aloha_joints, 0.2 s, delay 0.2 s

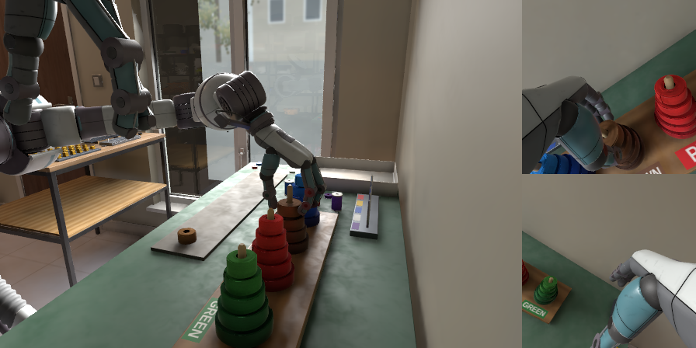R joints 136 46 -61 96 73 -101 44, 784 -230 1214, 0 0 -100, 100 0 0, 119, tips 21 -14 152, 30 130 154, 6 130 155. L joints 130 45 -83 95 66 -75 51, 882 189 974, 0 0 -100, -100 2 0, 48, tips 21 -23 153, 30 -89 154, 5 -92 154. Torso joints 287. Base. Camera 1054 -468 1246, -32 90 -29, 94 33 -1
[2.264, 0.783, -1.454, 1.650, 1.145, -1.307, 0.883, 0.40, 0.021, -0.023, 0.153, 0.030, -0.089, 0.154, 0.005, -0.092, 0.154, 2.379, 0.796, -1.063, 1.683, 1.268, -1.763, 0.776, 1.00, 0.021, -0.014, 0.152, 0.030, 0.130, 0.154, 0.006, 0.130, 0.155, 0.287, 0.000, 0.000, 0.000]

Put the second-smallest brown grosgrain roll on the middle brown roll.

[2.258, 0.784, -1.453, 1.652, 1.140, -1.304, 0.885, 0.42, 0.020, -0.022, 0.153, 0.030, -0.090, 0.154, 0.005, -0.093, 0.154, 2.379, 0.796, -1.063, 1.682, 1.268, -1.763, 0.776, 1.00, 0.021, -0.014, 0.152, 0.030, 0.130, 0.154, 0.006, 0.130, 0.155, 0.287, 0.000, 0.000, 0.000]
